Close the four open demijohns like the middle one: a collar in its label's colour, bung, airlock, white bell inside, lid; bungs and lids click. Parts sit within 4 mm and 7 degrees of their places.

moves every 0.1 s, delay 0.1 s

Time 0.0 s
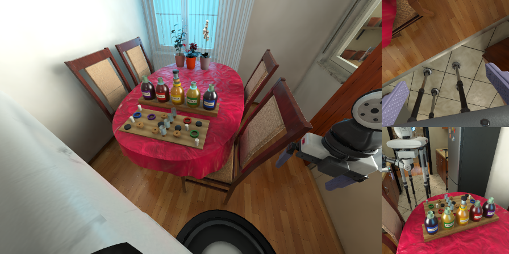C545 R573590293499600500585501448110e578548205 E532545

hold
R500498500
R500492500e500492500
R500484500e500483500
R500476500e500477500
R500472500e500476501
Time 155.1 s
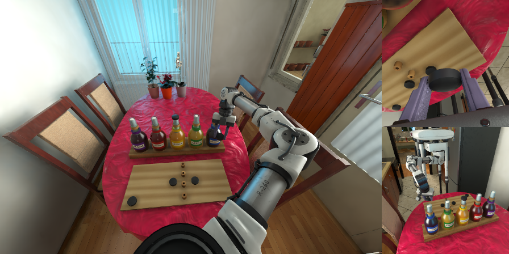C540 R534627374487592464594500465041e561565307 E489540

R500554482493500502500e505530498
R500555487493500502500e500531502
R500556491494500502500
R499556495494500502500
R500552498495500502500e488533512
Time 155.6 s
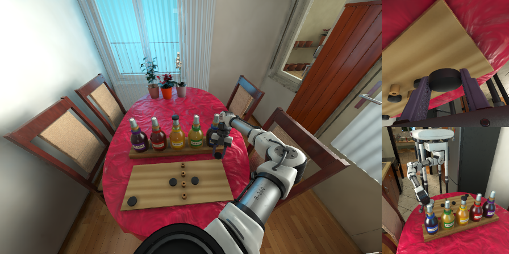C540 R534656365484587453594499465041e562582308 E489540

R500540499496500501500e488522511
R500525500
R500511500
hold
hold
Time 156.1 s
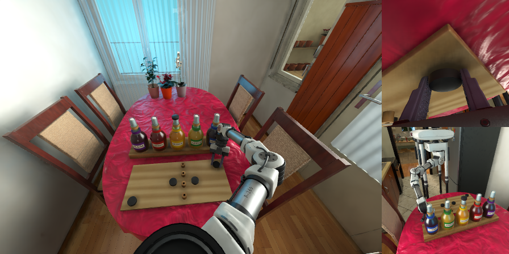C540 R534673364482583448594499465041e557592312 E489540

R500500500500500500517
hold
hold
hold
hold
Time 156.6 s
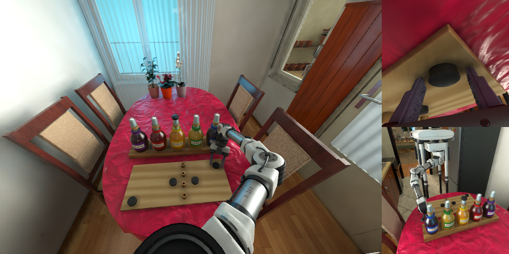C540 R534674364482583448594499465058e557592312 E489540

R500497501504500499500
R500493502509500497500
R502491502513500495500
R502491503515500495500
R501493503516500495500
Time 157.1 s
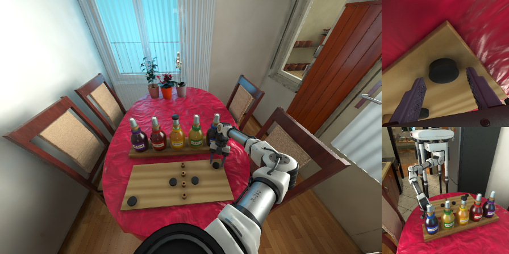C540 R534671365486591460594499465058e562589307 E489540

R501493503517500494500
R501492501517500494500e516482477
R501492501517500494500e514483478
R501492500515500494500e512486479
R500493500514500495500e510488481
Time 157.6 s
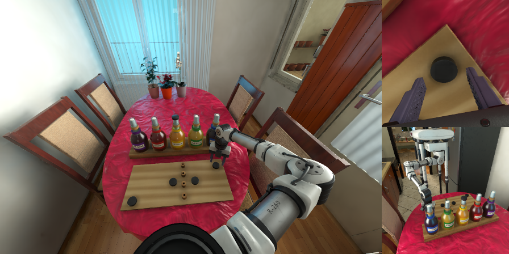C540 R534668366496599489594500465058e570581295 E489540

R500495500510500497500e506492488
Re503496494
hold
hold
R499511499
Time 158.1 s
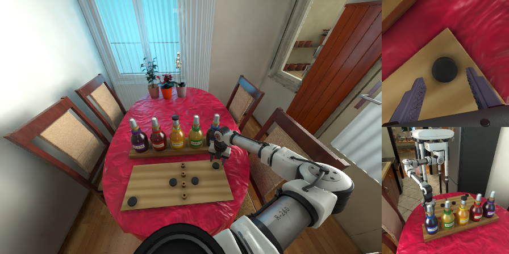C540 R534666366500600500594500465058e573577290 E489540

R498520498
R498524498
R500520500
R500512500
R500504500
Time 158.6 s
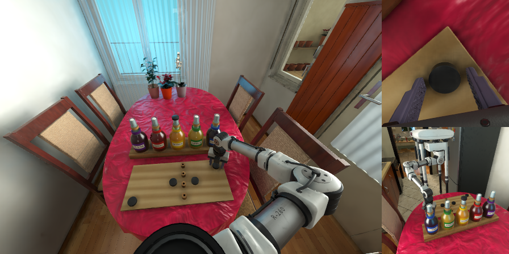C540 R534675365500600500594500465058e573583291 E489540

hold
R500500500500500500462
hold
hold
hold
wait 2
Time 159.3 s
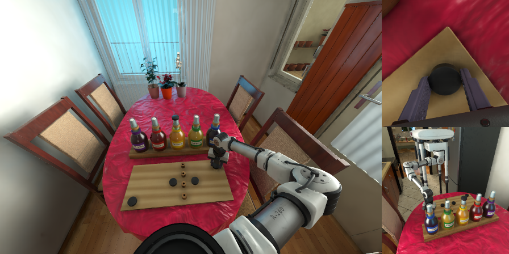C540 R534676365500600500594500465042e573583291 E489540

R500498500
R500488501e500490501
R500475503
R500461508
R500453511
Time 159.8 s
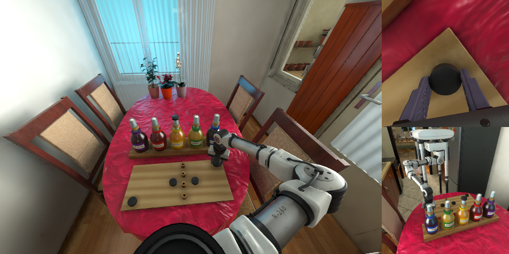C540 R534669366500600500594500465041e573580291 E489540

R501449514e496473503
R501449514e494473505
R500449515e493476506
R500449516e492477507
R501449516e491477507
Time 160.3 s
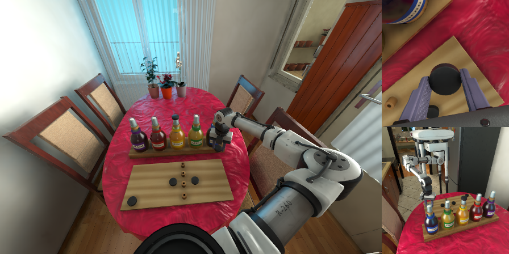C540 R534641374500600500594500465041e571567292 E489540

R501450517e490479508
R500450518e488481511
R500451520e486481513
R500453523e483483516
R500456527e479485521
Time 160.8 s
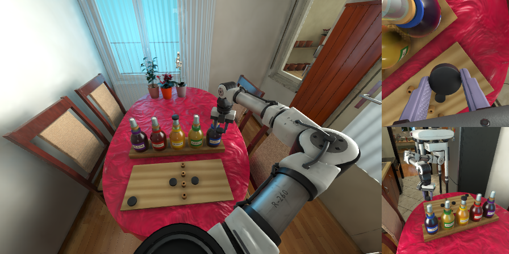C540 R535615384500600500594500465041e565556298 E489540

R500464532500500500500e476491526
R500475536e473497530
R500492540e470505534
R500507541e468512535
R500515534e473514528
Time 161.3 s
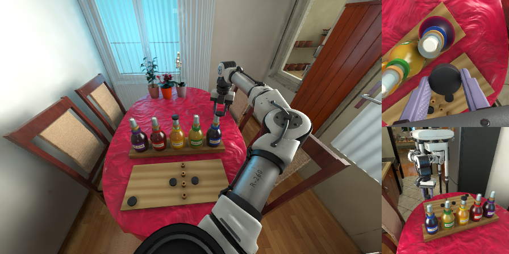C540 R535602402500600499594500465041e552553312 E489540

R500516523
R500510512501500500500
hold
hold
hold
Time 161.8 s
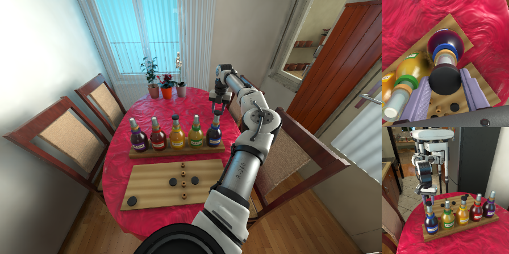C540 R535607410500600500594500465041e543558321 E489540

R500502500
R500505500
R501506500
R501505500
R500504500
R500504500
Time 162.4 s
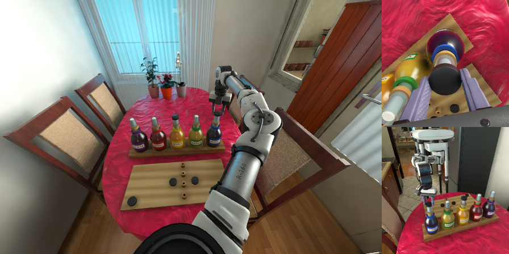C540 R535609410500600500594500465041e544559321 E489540

hold
R500502500
hold
hold
hold
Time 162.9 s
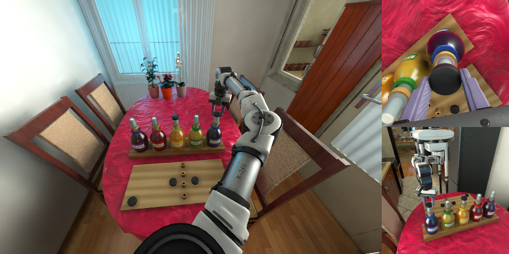C540 R535610410500600500594500465041e544559321 E489540

hold
R500504500
R500508500
R500510500
R500511500
R500515501
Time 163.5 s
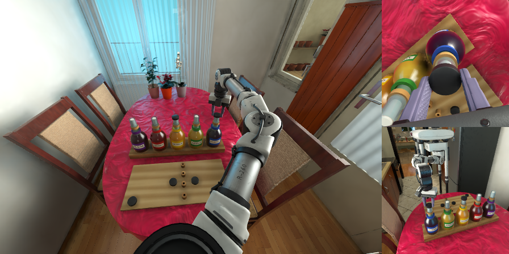C540 R535612411500600501594500465041e544560321 E489540

R501518501
R501518501
hold
hold
hold
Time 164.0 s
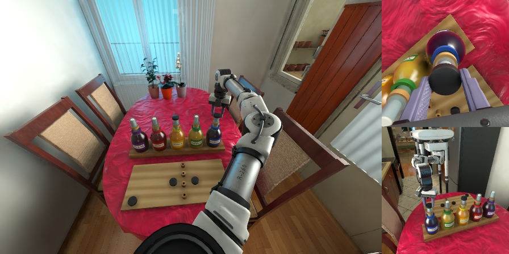C540 R535612411500600501594500465041e545561322 E489540

hold
R500510501
R500503501499500500513
R500501501
hold
hold
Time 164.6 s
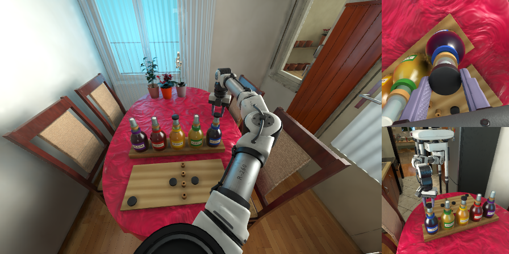C540 R535611411500600500594500465041e544560321 E489540

hold
hold
hold
hold
R500498499
R500488498e499491498
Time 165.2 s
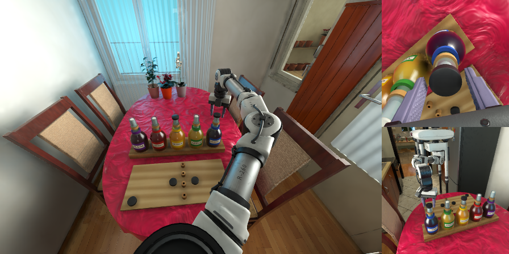C540 R535612411500600500594500465054e544560321 E489540

R499478495e499485496
R495478484
R492487471499500500504
R489501460
R486513455500500500500e533493465
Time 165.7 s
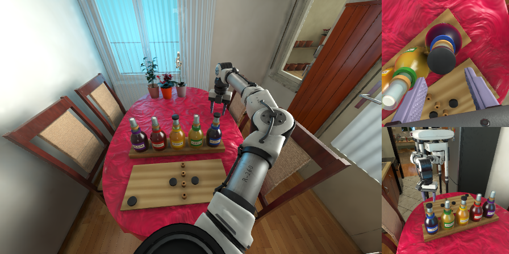C540 R533604404500600500594500465054e549554315 E489540

R484523454e530496465
R483528455e525499469
R482532458
R482535460
R481537462
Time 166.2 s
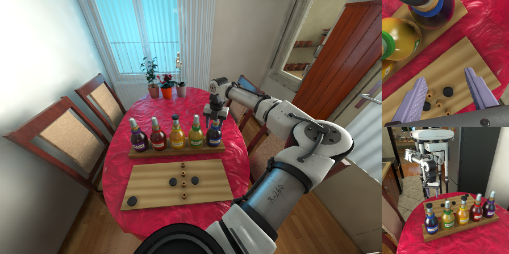C540 R525615381500600501594500465057e563553299 E489540

R480538464e511509487
R480539467
R480540468
R480541469500500500500
R480541469e504513499
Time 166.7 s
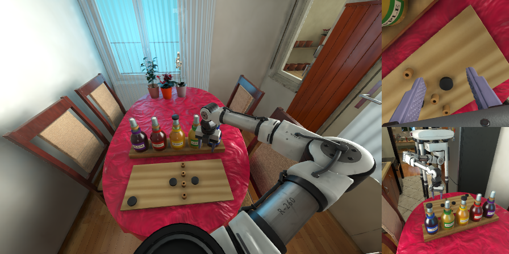C540 R515635362500600500594500465058e569559292 E489540

R480542470e502513502
R481542471e501516504
R482544473e500519506
R483543476e499522508
R487536482
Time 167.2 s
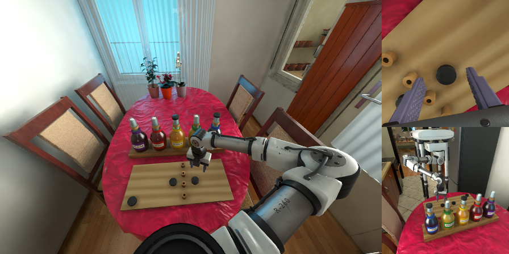C540 R504657346500600500594500465058e570567293 E489540

R493526489
R497514495
R499505499
hold
hold
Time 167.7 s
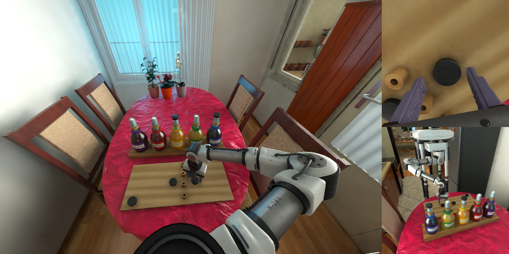C540 R500669341500600500594500465058e570574296 E489540

R502506499
R503513499
R502515499
R500512499
R500506500
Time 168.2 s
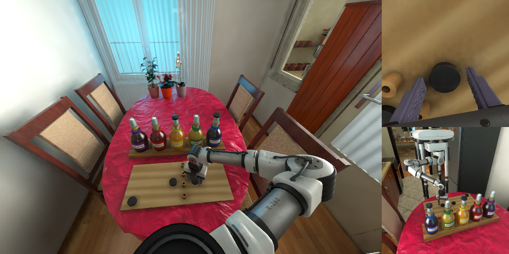C540 R501674340500600500594500465058e570577296 E489540

hold
hold
R500500500500500500462
hold
hold
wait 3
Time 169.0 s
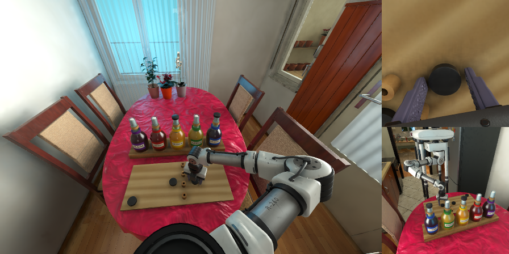C540 R501675340500600500594500465047e570578296 E489540

hold
hold
R500498501
R500486504e498490501
R500472508e500480499
R500459515e499475499
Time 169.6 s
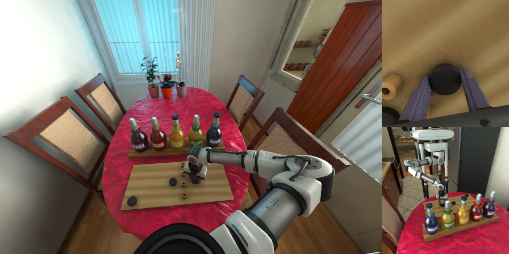C540 R501672341500600500594500465041e570576296 E489540

R501452522e495473502
R501451527
R501450529
R501450529
R501451529e490479507
